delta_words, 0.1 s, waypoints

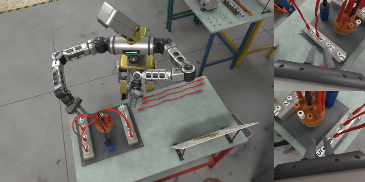R -426 1136 592, 45 84 -29, -33 -15 -93, 24. L -103 1092 627, -24 80 -54, -74 22 64, 24. Base. Camera 1275, -6 83 56, 100 7 0

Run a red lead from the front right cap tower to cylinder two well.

R right 104 down 1 away 53 tipaway 6 ccw 8 tipleft 21 L right 151 down 27 away 15 tipaway 14 cw 12 tipright 18 B500500500
